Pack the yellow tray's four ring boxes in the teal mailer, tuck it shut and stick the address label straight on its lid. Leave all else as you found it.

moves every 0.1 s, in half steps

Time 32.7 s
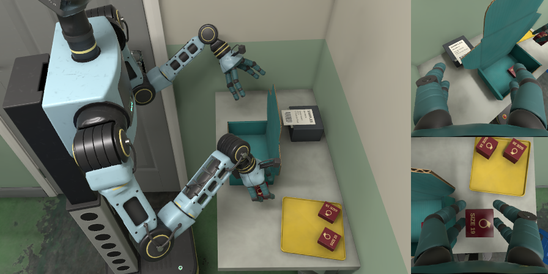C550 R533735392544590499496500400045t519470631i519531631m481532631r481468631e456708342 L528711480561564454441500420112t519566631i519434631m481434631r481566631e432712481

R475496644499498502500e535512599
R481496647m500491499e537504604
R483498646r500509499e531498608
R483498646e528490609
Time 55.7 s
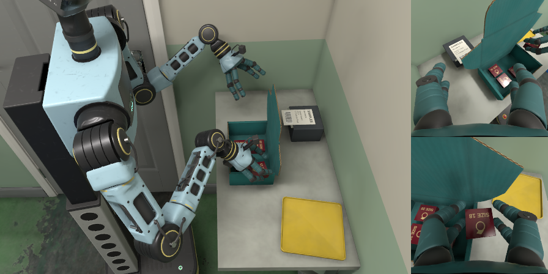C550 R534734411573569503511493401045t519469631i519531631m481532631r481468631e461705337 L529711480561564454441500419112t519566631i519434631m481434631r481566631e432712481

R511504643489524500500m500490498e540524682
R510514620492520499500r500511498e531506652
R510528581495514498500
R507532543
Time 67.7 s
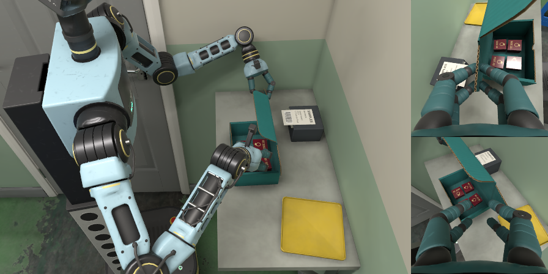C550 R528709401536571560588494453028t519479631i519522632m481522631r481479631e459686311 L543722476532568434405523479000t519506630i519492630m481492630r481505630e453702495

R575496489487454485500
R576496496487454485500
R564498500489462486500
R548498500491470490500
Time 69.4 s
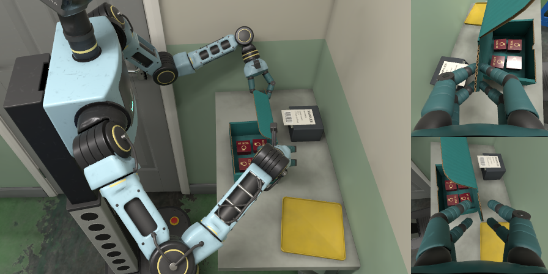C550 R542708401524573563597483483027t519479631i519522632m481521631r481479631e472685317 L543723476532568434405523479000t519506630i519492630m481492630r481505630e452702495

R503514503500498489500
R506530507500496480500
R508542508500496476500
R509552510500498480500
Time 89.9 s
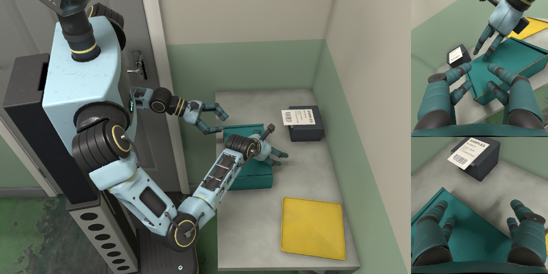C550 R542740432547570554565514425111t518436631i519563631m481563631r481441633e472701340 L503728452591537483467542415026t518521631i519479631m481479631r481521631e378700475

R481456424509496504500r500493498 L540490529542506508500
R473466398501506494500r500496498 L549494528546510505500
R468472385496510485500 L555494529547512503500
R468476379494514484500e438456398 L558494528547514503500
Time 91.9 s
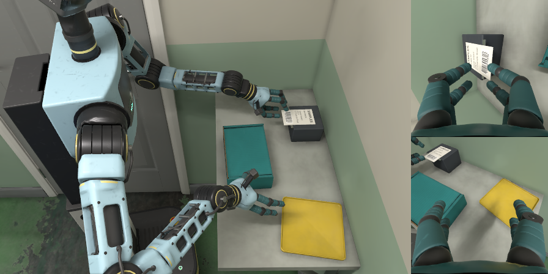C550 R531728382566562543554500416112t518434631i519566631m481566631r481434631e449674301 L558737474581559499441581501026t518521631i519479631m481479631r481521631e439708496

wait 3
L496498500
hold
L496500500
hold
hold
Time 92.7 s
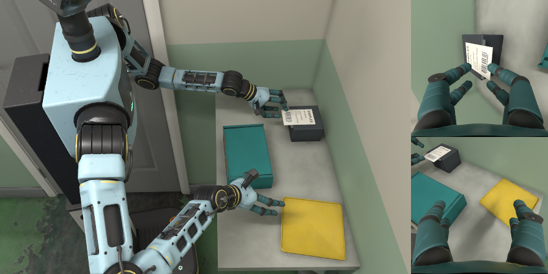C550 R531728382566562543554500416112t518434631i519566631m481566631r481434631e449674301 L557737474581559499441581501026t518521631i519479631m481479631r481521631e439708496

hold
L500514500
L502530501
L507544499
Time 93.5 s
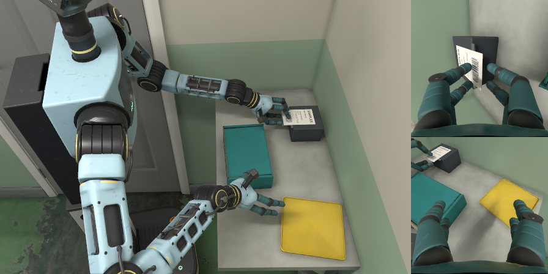C550 R531728382566562543554500416112t518434631i519566631m481566631r481434631e449674301 L561745472581559499441581501023t518519631i519480631m481480631r481520631e442708492

Lt500496500i500505500m500506500r500495500
Lt500496500i500505500m500506500r500495500
Lt500496500i500505500m500505500r500495500
Lt500496500i500505500m500506500r500495500
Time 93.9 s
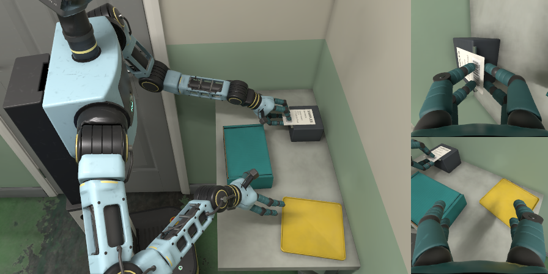C550 R531728382566562543554500416112t518434631i519566631m481566631r481434631e449674301 L562746472581559499441581501012t518515631i519486631m481487631r481514631e443707491

Lt500496500i500505500m500506500r500495500
Lt500496500i500505500m500506500r500495500
Lt500496500i500505500m500506500r500495500
Lt500496500i500505500m500501500r500495500
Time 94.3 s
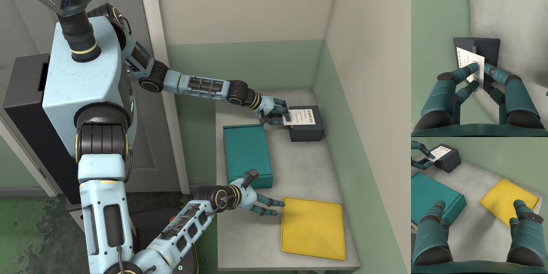C550 R531728382566562543554500416112t518434631i519566631m481566631r481434631e449674301 L562746472581559499441581501003t518510631i519491631m481491632r481510632e443707491

Lt500496500i500503500r500500499
Lt500498499i500505498m500507497r500495498
Lt500496497i500510495m500513494r500490495
Lt500493496i500514492m500516492r500486493
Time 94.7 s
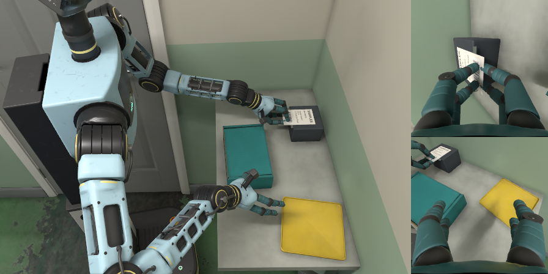C550 R531728382566562543554500416112t518434631i519566631m481566631r481434631e449674301 L562745472581559499441581501000t518508630i519492631m481492631r481509631e443707491

Li500513493m500515493r500487494
L497494501499500497500t500494498
L493482501499500493500m500514494
L487464501499500487500e476508509
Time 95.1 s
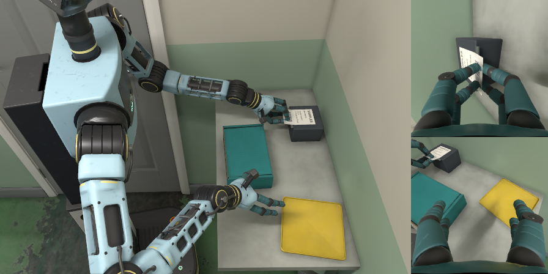C550 R531728382566562543554501416112t518434631i519566631m481566631r481434631e449674301 L562744472582557499443582501000t518507630i519494630m481493631r481507630e443707491

L479448502500498476500i500511495e461512509
R497496503 L468432499499498467500e444518504
R498496505500498500500 L460420496499500458500
R507498514499492497500 L444428478500500461500
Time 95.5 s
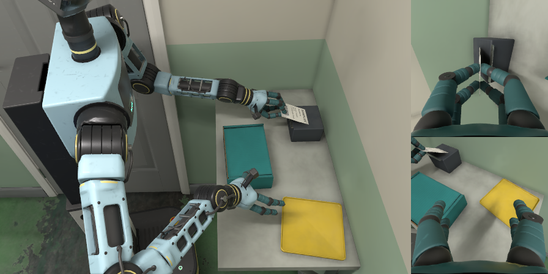C550 R531728383566562544555501416112t518434631i519566631m481566631r481434631e449674301 L557733471591541499459591500000t518507630i519495630m481494631r481506630e435710492

R519496526496484494500 L423448451500498470500
R531494538495476491500 L408472426
R538494543495472491500 L397488411500496489500
R540494548495470491500 L395498405
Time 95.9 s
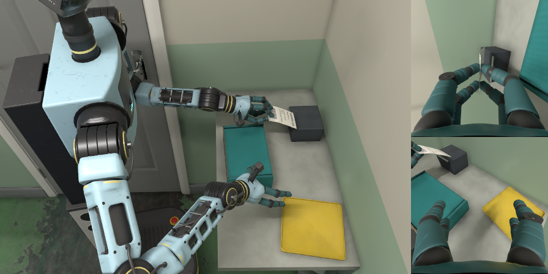C550 R536727389562560550565496424112t518434631i519566631m481566631r481434631e454676303 L543728459595532500468595500000t518507630i519495630m481494631r481506630e419713483

R540492548496470489500 L394502403499496497500
R539492550494468489500 L394502403
R539492550494468489500 L395504405500496500500e404468411
R536492547495472491500 L405502414e420468443
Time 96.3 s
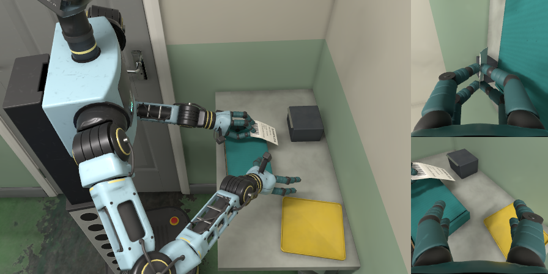C550 R543726397556558559577489437112t518434631i519566631m481566631r481434631e462678307 L526729443595532502468595500000t518507630i519495630m481494631r481506630e402711466

R529492537497478492500 L424502429501496498500e444478473
R519494526498484495500 L449500453e468488493
L471500476
hold
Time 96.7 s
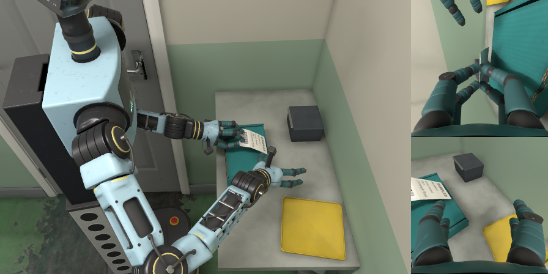C550 R546726401553557563582486444112t518434631i519566631m481566631r481434631e468678310 L518729436595531503469595500000t518507630i519495630m481494631r481506630e395708463

hold
hold
hold
R496504520 L493512501t500497498i500506497m500510495r500493497
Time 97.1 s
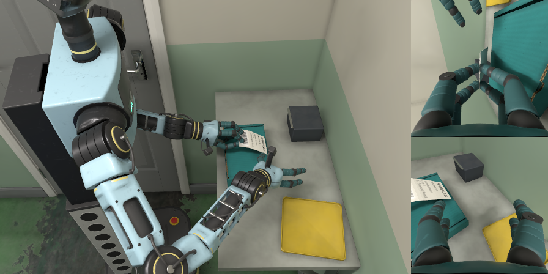C550 R546726401552557563582486444112t518434631i519566631m481566631r481434631e468678310 L518729435595531503469595499000t518507630i519495630m481494631r481506630e395708463

R493510536 L488524501t500498499i500504498m500508496r500495498
R488514556 L484536502499500508500t500499500i500503499m500507497r500496499
R484516565 L482538501498500514500t500499500i500502499m500506497r500497499
R481518573 L482536501498500525500t501500500i500501500m500505498r500498499
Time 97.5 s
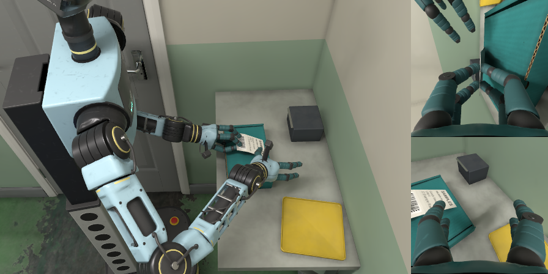C550 R545728409552557563582487444112t518434631i519566631m481566631r481434631e469684315 L516735435593535503465593499000t518508630i519494630m481494631r481507630e394707463

R482518575e508548552 L484530502500500530500t500500499m500504498
R482518575e507546553 L488524501499500532500i500501500r500498499
R483518573e506542555 L491518500499500532500t499500500
R482522564e501538551 L494516499500502530500
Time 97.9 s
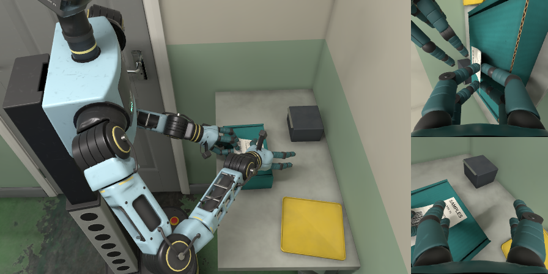C550 R542732421552557563582486444112t518434631i519566631m481566631r481434631e470692323 L514739435586552503448586498000t518508630i519494630m481494631r481508630e396708463

R485528553e498532543 L496514498499502528500t500500501i500500499r500498500
R490534533 L498510499500500520500i500500499m500503498
R495538517 L497508501499500513500
R497538507 L497504501499500506500i500501500m500502499
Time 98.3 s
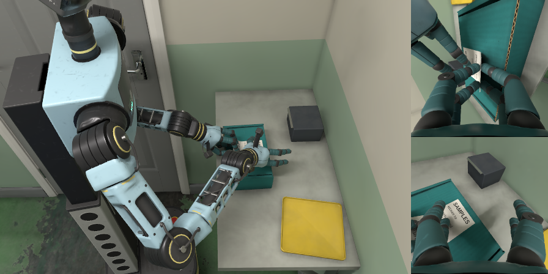C550 R541738427552557563582486444112t518434631i519566631m481566631r481434631e469697329 L513741435579561503439579498000t518509631i519494630m481494631r481508631e399709463

R497534503 Lr500499499
R497524501 L497496501500500500500m500501500r500499500
L497494501500500496500t500501500i500499500m500499500r500501500
L497490501501500494500t500503500i500496500m500496500r500503500
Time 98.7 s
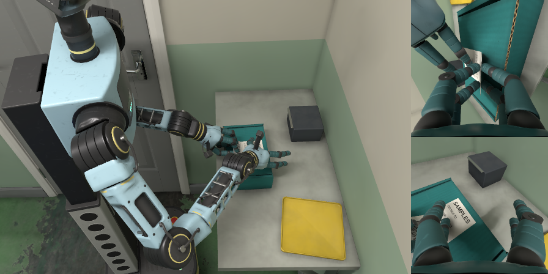C550 R541739427551557565582490444112t518434631i519566631m481566631r481435631e470697330 L513741435580561503440580498000t518510631i519494630m481494631r481509632e399709463

L497490501500500491500t500505500i500494500m500494500r500505500
L496488500500500491500t500514499i500486500m500485500r500514499
L496488500500500491500t500514499i500488501r500514498
L493490501t500512499i500490501r500512498
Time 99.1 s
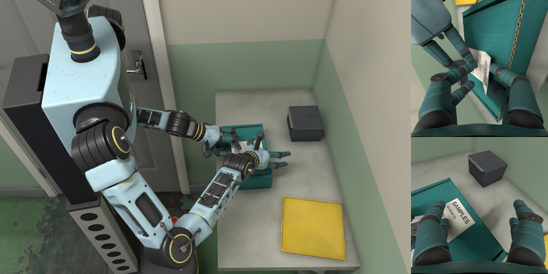C550 R541739427550557565582491444112t518434631i519566631m481566631r481432630e470697330 L513740435582557503443582498026t518524631i519482631m481481631r481523631e398708463

Rr500501500 Lt500507499m500495500r500508498
Rr500503501 L493496501t500503500i500501500m500501500r500501499
Rr500505502 L491498500t500497500i500504499m500504499r500494499
Rr500506502 L490498502t500496500
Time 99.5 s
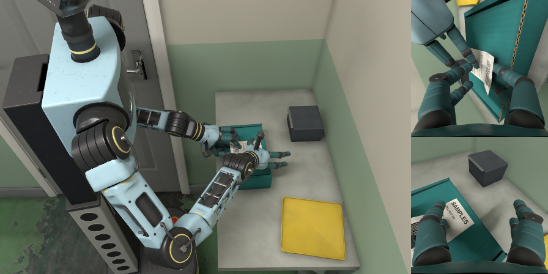C550 R541739427550557565582491444112t518434631i519566631m481566631r481429629e470697330 L513739435583556503444583498029t518527631i519481631m481481630r481525630e397708463

Rr500507503 L490498502t500496500r500494500
Rr500508503 L490498502
Rr500509504 Lt500498500m500501500
Rr500510504 L490498502i500501500m500501500r500497499
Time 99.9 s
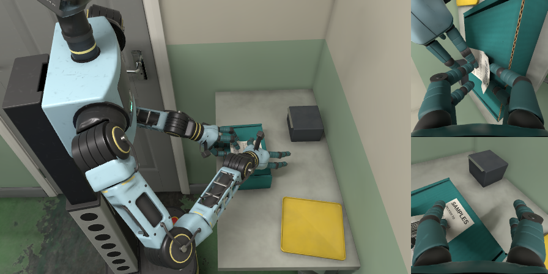C550 R541739427550557565582491444112t518434631i519566631m481566631r481430629e470697330 L512739435583556503444583498024t518524631i519483630m481483630r481522631e396708463

Rr500511505 Lt500498500r500497499
Rr500511505 L490498502i500501500m500501500
Rr500512505
Rr500512505
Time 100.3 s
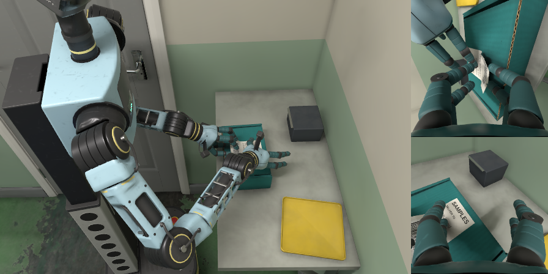C550 R540739427550557565582491444112t518434631i519566631m481566631r481430630e470697330 L512739435583556502444583498022t518522631i519484630m481484630r481521631e396708464

Rr500513505 L493498501m500500501
Rr500514505 L493498501
L490498502
Rr500514505
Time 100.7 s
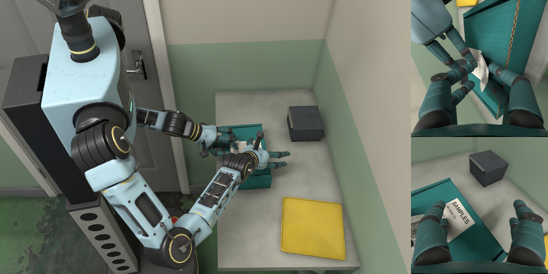C550 R540739427550557565583491444112t518434631i519566631m481566631r481431630e470697330 L511739435583556502444583498022t518522631i519484630m481484631r481521631e395708464

Rr500515505 Li500500501
L492498503
Rr500516505 L490498502r500499500
hold
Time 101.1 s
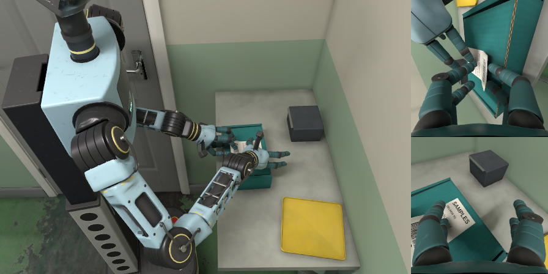C550 R540739427550557565583491444112t518434631i519566631m481566631r481432630e470697330 L510739435583556502444583498022t518522631i519484631m481484631r481520631e394708464

Rr500517505 L493500501i500494500m500494500r500501500
L497502501r500502500
L497502501
Rr500516505 L497500501
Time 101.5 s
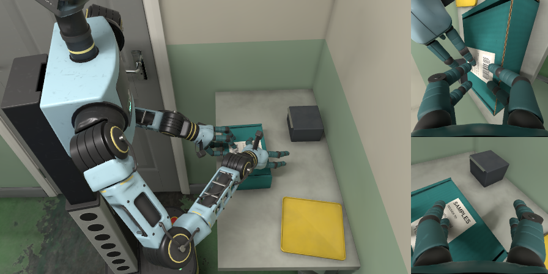C550 R540739427550557565583491444112t518434631i519566631m481566631r481433631e470697330 L509739435583556503444583498027t518522631i519479631m481478631r481522631e393707464

L495500502
L495500502
L495500502
Rr500517505 L495500502
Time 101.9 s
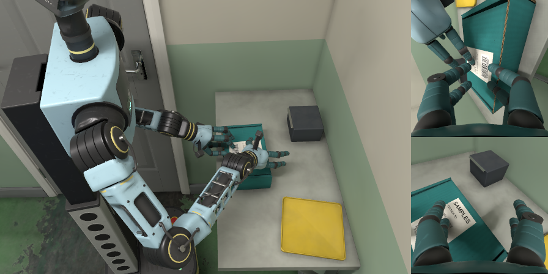C550 R540739427550557565583491444112t518434631i519566631m481566631r481433631e470697330 L507739435583556503444583498028t518522631i519478631m481478631r481522631e392707464

L495500502
hold
L497500501
hold
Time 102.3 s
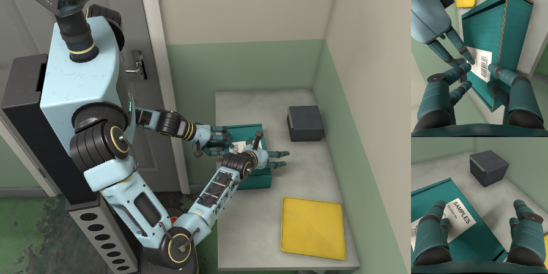C550 R540739427550557565583491444112t518434631i519566631m481566631r481433631e470697330 L506738435583556503444583498028t518522631i519478631m481478631r481522631e391706464

L499502502
hold
Rr500518505
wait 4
L507502503
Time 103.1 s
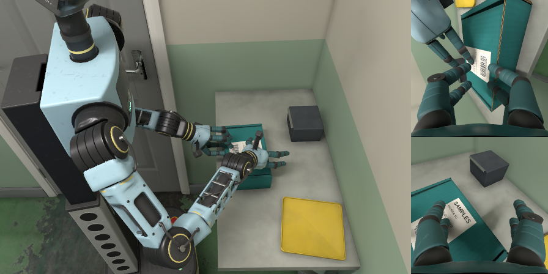C550 R540739427550557565583491444112t518434631i519566631m481566631r481434631e470697330 L506739435583556503444583498028t518522631i519478631m481478631r481522631e391706464

hold
L507502503
hold
L504502502
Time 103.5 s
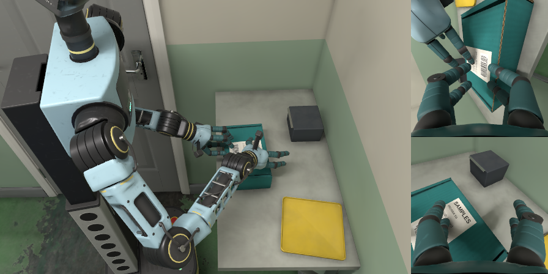C550 R540739427550557565583491444112t518434631i519566631m481566631r481434631e470697330 L507739435583556503444583498028t518522631i519478631m481478631r481522631e391706464

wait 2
R505510498 L505500502500504504500
R503502497 L507496503500508511500
R501488494492500492500r500517505 L514490504500516520500
R499474487r500517505 L516486503501522527500
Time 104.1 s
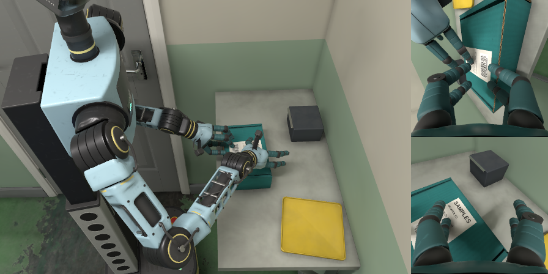C550 R540739427551558564582490444112t518434631i519566631m481566631r481439633e469697329 L507738436580560500440580500028t518522631i519478631m481478631r481522631e393708466

R495470456r500512504 L526486505502524525500
R489474425r500494499 L531488509501518518500
R487486400r500486496 L536494514500510511500
R487496396r500486495 L536500514
